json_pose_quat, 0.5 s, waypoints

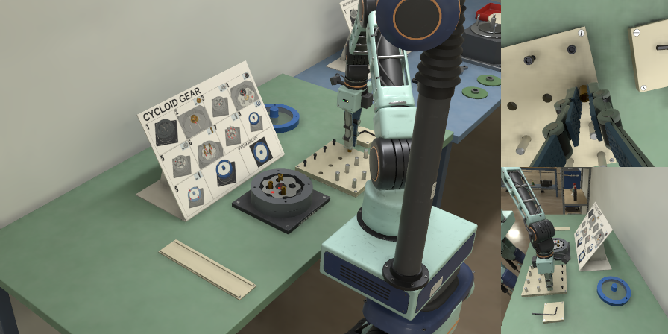R 395 -412 35, 0 0 -100, 4 -100 0, 11. Base. Camera -492 1080 1064, 54 -64 -55, -76 -65 0
{"arm": {"position": [0.395, -0.412, 0.035], "rotation": [0.000, 1.000, 0.020, -0.001], "gripper": 0.011}, "base": [0.000, 0.000, 0.000]}

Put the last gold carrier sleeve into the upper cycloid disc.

{"arm": {"position": [0.395, -0.412, 0.048], "rotation": [0.001, 1.000, 0.020, -0.001], "gripper": 0.000}}
